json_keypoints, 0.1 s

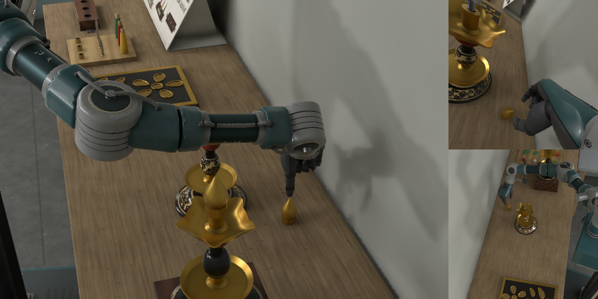R 618 -262 106, -1 -1 -100, 25 97 -1, 24, tips 16 20 124, 15 74 126, 6 43 74, -10 40 66, -21 39 59. Base. Camera 402 -1246 888, 7 81 -58, 100 -8 0
{"arm": {"points": [619.2, -261.6, 225.9, 612.4, -283.8, 106.1, 623.6, -241.1, 105.7], "thumb": [15.5, 19.6, 124.4], "index": [15.4, 74.3, 125.8], "middle": [6.1, 43.3, 73.8], "ring": [-10.0, 40.1, 66.0], "little": [-21.2, 39.4, 59.4]}, "base": [0.0, 0.0, 0.000]}

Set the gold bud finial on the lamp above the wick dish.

{"arm": {"points": [618.8, -261.4, 205.6, 612.6, -283.8, 85.8, 623.9, -240.9, 85.4], "thumb": [15.6, 18.9, 124.4], "index": [15.4, 74.2, 125.8], "middle": [6.0, 43.6, 73.2], "ring": [-10.0, 40.1, 65.7], "little": [-21.3, 39.5, 59.2]}, "base": [0.0, 0.0, 0.001]}
